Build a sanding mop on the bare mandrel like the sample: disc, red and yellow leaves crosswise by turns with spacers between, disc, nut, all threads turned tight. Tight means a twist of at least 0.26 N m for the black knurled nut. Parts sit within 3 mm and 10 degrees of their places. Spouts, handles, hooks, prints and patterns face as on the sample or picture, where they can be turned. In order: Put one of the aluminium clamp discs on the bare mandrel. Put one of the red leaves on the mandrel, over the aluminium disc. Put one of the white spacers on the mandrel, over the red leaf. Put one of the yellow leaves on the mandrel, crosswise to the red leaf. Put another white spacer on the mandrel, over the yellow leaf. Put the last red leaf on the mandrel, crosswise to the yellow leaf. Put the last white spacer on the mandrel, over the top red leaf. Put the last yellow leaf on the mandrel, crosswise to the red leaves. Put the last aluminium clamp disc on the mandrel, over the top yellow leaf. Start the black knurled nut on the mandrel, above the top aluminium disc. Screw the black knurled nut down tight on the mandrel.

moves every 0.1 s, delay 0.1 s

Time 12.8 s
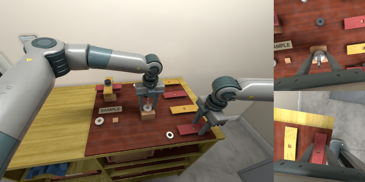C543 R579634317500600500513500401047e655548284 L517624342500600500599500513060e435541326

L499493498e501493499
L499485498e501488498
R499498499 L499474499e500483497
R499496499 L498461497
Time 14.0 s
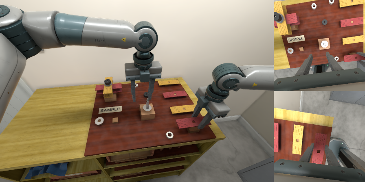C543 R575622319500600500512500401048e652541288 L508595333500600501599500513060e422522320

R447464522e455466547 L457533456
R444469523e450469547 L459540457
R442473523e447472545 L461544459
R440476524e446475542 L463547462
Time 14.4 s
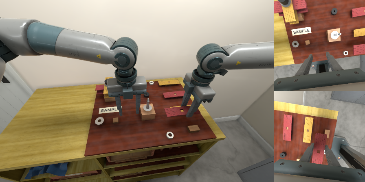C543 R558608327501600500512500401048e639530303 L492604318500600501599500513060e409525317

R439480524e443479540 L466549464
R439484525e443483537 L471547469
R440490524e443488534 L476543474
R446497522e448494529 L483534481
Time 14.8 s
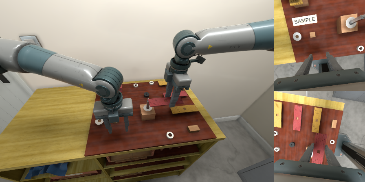C543 R539601335501600500512500401048e621522317 L481620306500600500599500513060e400534316

R457505517e458500523 L489523487
R470509511 L495513492
R484511506 L498506496
R493508502
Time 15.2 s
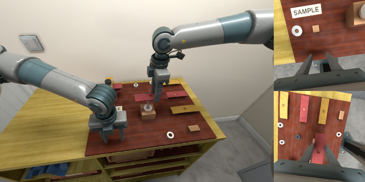C543 R524602342501600500512500401048e606520325 L477629302500600500599500513060e397541316

hold
hold
hold
hold
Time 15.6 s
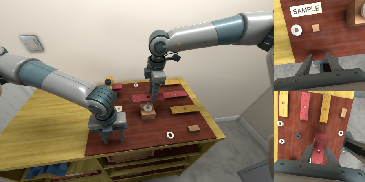C543 R522604343500600500512500401048e604521326 L477630301500600500599500513060e396541316

hold
hold
R501500499
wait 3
R501503499
R501507498
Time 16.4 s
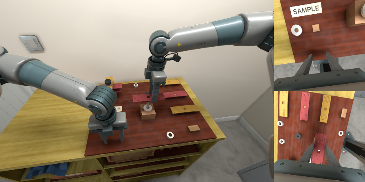C543 R522604343500600500512500401048e604521326 L477630301500600500599500513060e396541316

R501511498
R500513498
R500512499
R500509499
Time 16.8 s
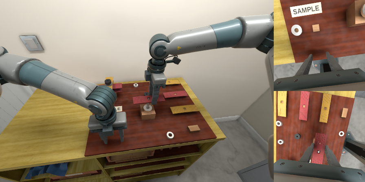C543 R523607343500600500513500401048e604523327 L477630301500600500599500513060e396541316

hold
hold
hold
hold
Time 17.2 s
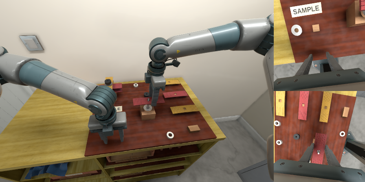C543 R523610343500600500513500401048e604525327 L477630301500600500599500513060e396541316

R499503499
R499506499
R499509499
R500509499
R500511499
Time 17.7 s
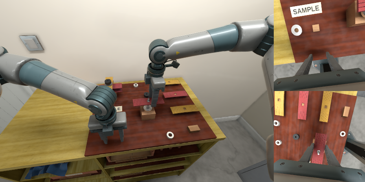C543 R523612343500600500512500401048e604526328 L477630301500600500599500513060e396541316

R500512499
R500513499
R499513499
R499513499e498506503
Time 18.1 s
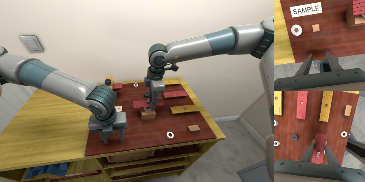C543 R523616343500600500512500401047e604528329 L477630301500600500599500513060e396541316

R500513499
R500513498
R500513499
R500511499
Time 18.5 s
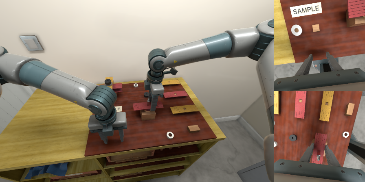C543 R523620343500600500512500401047e603530330 L477630301500600500599500513060e396541316

R500508499
R500505499
hold
hold
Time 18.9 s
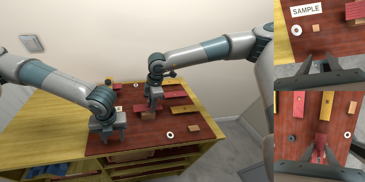C543 R523624343500600500512500401047e603532330 L477630301500600500599500513060e396541316

hold
R500500499500500500514
hold
hold
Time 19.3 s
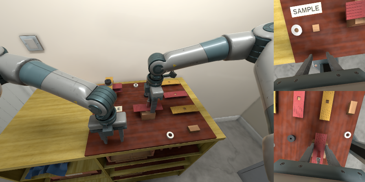C543 R523624343500600500512500401050e603532330 L477630301500600500599500513060e397541316

hold
hold
hold
R499495499 L503499500
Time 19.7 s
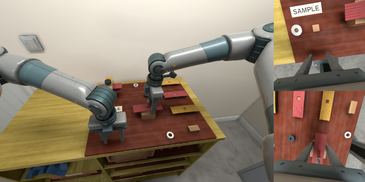C543 R523624343500600500512500401061e603532330 L477630301500600500599500513060e396541316

R500492500 L507498500
R503485504 L517497501
R507480510 L528497502e529497512
R514478521 L542496505e544495516
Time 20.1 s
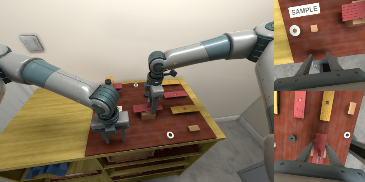C543 R523621343500600500513500401061e604531330 L480630302500600500599500513060e399541317

R522481531 L552495506
R530488542 L559494507
R534494549e515505494 L563494507
R536498553e512507496 L565495507
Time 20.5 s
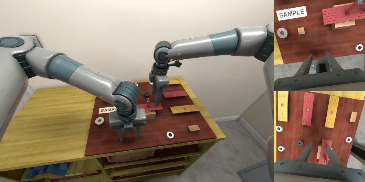C543 R530616354500600500512500401061e608530327 L496628304499600500599501513060e415540322

R536501554e508508498 L566496507
R537503554 L565496507
R536504555 L565497507
R536504555 L563499507
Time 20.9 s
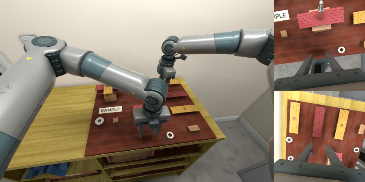C543 R541616370500600499512499401061e612533326 L515627306499600500599501513060e436540326

R536505555 L560502507
R536507554 L552504506
R535508554 L542506504
R534511553 L528507502
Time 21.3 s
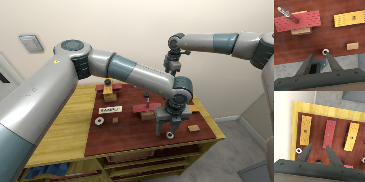C543 R553618388500600499512499401061e611537327 L535628309499600499599501513060e455543325

R533512550 L516506501
R528513543 L507504500
R522513535
R514511523
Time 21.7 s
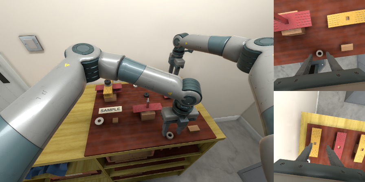C543 R565623406500600499512499401061e605543331 L543630309500600500599500513060e462545324

R509508514
R504504506
hold
hold
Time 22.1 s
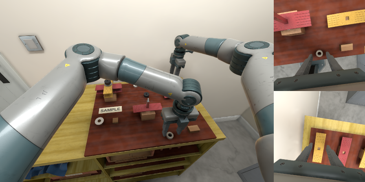C543 R569626412500600500513500401061e601546333 L543630309500600500599500513060e462545324

R499499499
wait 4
R498498498
hold
hold
hold
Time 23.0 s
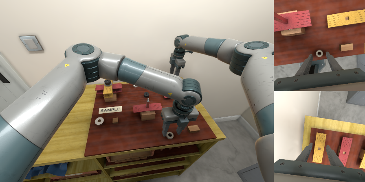C543 R569626412500600500512500401061e601546333 L543630309500600500599500513060e462545324

hold
L500504500500500500488
L500509500
L500515500
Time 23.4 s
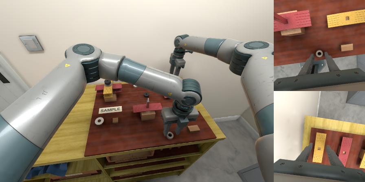C543 R568626412500600500512500401061e601546333 L543631310500600500599500513048e462545324

L499517499
L499515499
L499511499
L499506499
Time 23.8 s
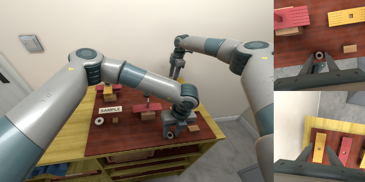C543 R568626412500600500512500401061e601546333 L543636310500600500599500513048e462549324

hold
hold
hold
L500499499500500500482
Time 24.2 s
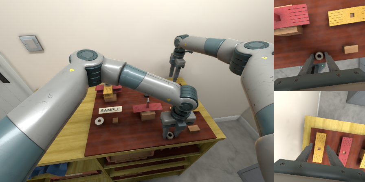C543 R568626412500600500512500401061e601546333 L543637310500600500599500513048e463550325

hold
hold
hold
L499498499
L498495499
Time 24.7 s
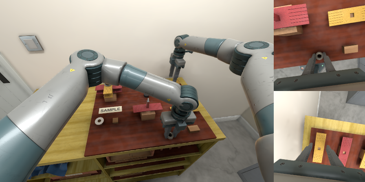C543 R568626412500600500512500401061e601546333 L543637310500600500599500513032e463550325

L498491500
L495481503
L492470507
L486458514e483472500
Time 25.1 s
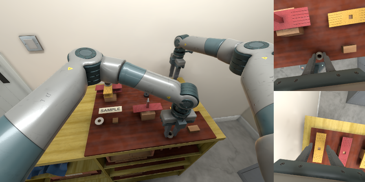C543 R568626412500600500512500401061e601546333 L543635310500600500599500513032e462548325

L481451521e475469500
L475447528
L471447532
L467450536
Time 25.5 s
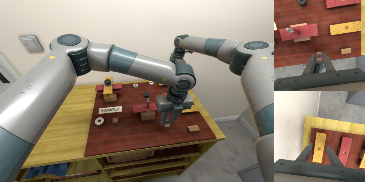C543 R568626412500600500512500401061e601547333 L538621317500600500599500513032e455539325

L465453539
L463460542
L463467542
L467480536
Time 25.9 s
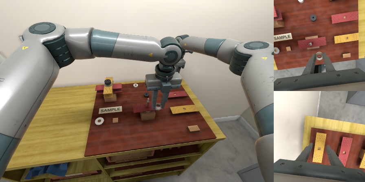C543 R569626412500600500512500401061e601547333 L526604331500600500599500513032e443531324

L474491529
L483501517
L491506508
hold
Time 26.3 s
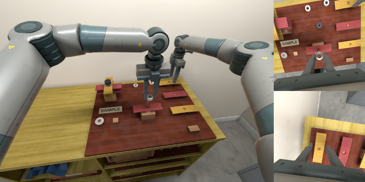C543 R569626412500600500512500401061e601546333 L518601340500600499599500513032e435530324

L498503500
hold
hold
hold
R499503498 L499503500
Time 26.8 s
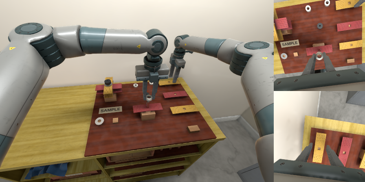C543 R569626412500600500512500401061e601546333 L517602341500600500599500513032e434531324

R499509497 L498506502
R499515497 L498510502
R499518497 L498513502
R499515498 L499515500
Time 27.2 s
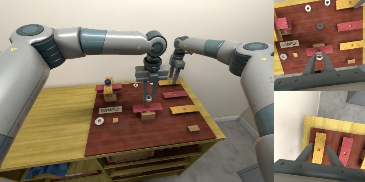C543 R569628411500600500512500401061e602548333 L517604342500600500599500513032e434533324

R499511498 L499516499
R499506498 L499521499
L499526498
L499528499
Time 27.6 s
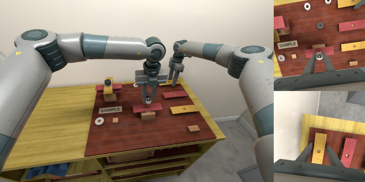C543 R569634411500600500512500401061e601550333 L517610342500600500599500513032e434536325

L499526499
L499521499
L500514498
L500507498
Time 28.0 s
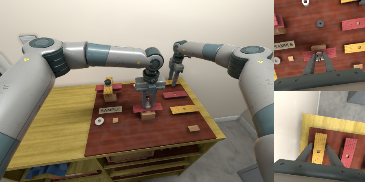C543 R569634411500600500512500401061e602550333 L517618342500600500599500513032e435542326

hold
L499500499
hold
hold
R499499499500500500489 L498500499500500500530
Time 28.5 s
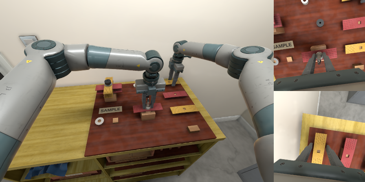C543 R569634411500600500512500401061e602550333 L517621342500600500599500513032e435543326

hold
hold
L499499499
hold
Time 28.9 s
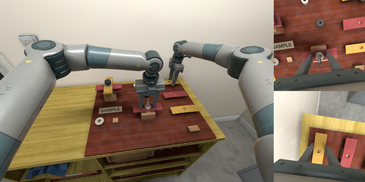C543 R568634411500600500512500401050e601551333 L517621342500600500599500513062e435543326

hold
R500498498500500500497
hold
L499497499
R499497498 L499493499
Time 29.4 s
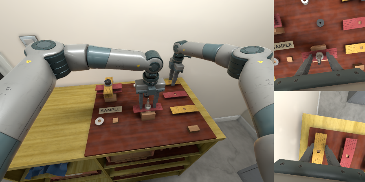C543 R569634411500600500512500401048e601551333 L517621342500600500599500513062e435543326

R499495499 L499484499e499488498
R499493499e494496502 L498472498e499482497
R498486497500498500500 L495459497
R495475493500495500500 L489447496
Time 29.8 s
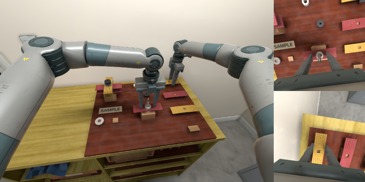C543 R569633411500600500512500401048e601550333 L517618342500600500599500513062e434539325

R490465486500490500500 L480443494
R483458478500485500500 L468445492
R476457469500480500500 L455456490
R470460462500477500500 L444472487
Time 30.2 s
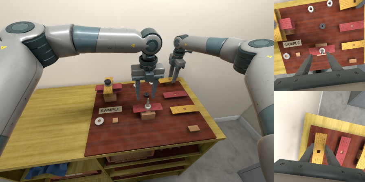C543 R567626409500600500519500402048e604543331 L513602341500600500599500513062e428529323

R466465456500475500500 L437491485e441498485
R463469453500475500500 L434507485e438506483
R462473450499475500500 L435521485e439513482
R460476449499475500500 L437531485
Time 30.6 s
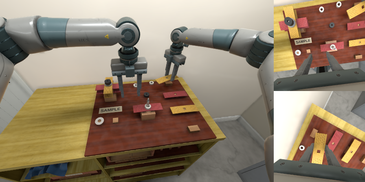C543 R556612395500600501547501412048e609536328 L493594337500600500599500513062e410527318

R460479448499475500500 L439537485
R460482448499475500500 L441541486
R460483448499474500500e493487500 L444544486
R460485449499474500500 L447547487
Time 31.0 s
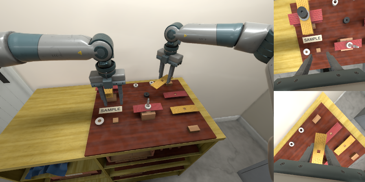C543 R543605379500600501570501429048e610531326 L473605333500600500599500513062e391534311

R461487450499475500500 L454545489
R462490451499475500500 L462542490
R465493454499476500500 L473533493
R469495459499476500500 L483524495e487512491
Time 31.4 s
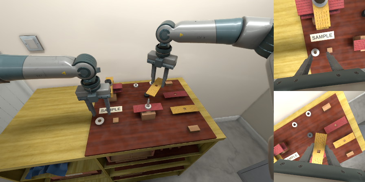C543 R530600363500600501588500452048e607527327 L457621330500600500599500513062e377544304

R473497464499476500500 L491514497e495506496
R478500470499476500500
R483502476499476501500e488500505
R487504483500475501500
